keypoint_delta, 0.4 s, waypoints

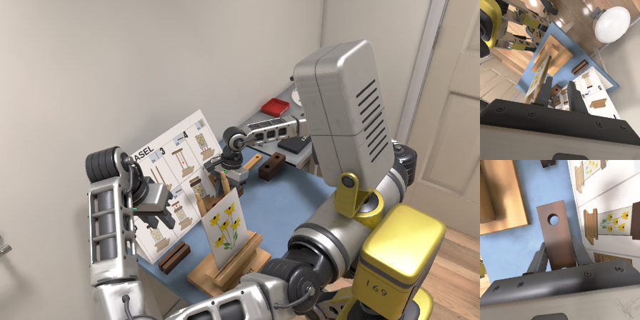R -94 853 839, -21 94 -27, -80 -1 61, 43. L -200 602 530, 23 95 22, -96 18 22, 30. Base. Camera 1722, -3 64 77, 100 5 0

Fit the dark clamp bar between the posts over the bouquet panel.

R473370446508494496524503484
